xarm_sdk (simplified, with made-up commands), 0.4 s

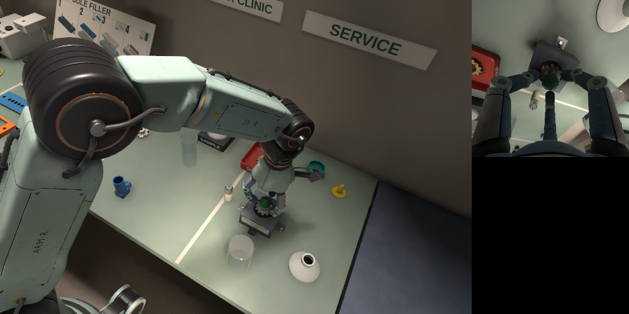R 446 -167 905, 0 0 -100, -100 -3 0, 40, tips 0 -28 147, 24 14 146, -25 13 146. Base. Camera 40 -324 1526, 56 36 -75, 61 -79 8
arm.set_servo_cartesian([445.9, -167.2, 905.3, -179.9, 0.1, -88.0])
arm.set_gripper_position(240)
arm.move_thumb(0.0, -28.3, 146.5)
arm.move_index(24.0, 13.9, 146.0)
arm.move_middle(-24.6, 13.4, 146.4)
base.move(0.0, 0.0, 0.0)

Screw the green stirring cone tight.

arm.set_servo_cartesian([445.7, -167.2, 905.0, -179.9, 0.1, -40.0])
arm.set_gripper_position(242)
arm.move_thumb(0.0, -28.5, 146.8)
arm.move_index(24.4, 14.2, 146.1)
arm.move_middle(-24.9, 13.7, 146.5)
base.move(0.1, -0.1, 0.0)
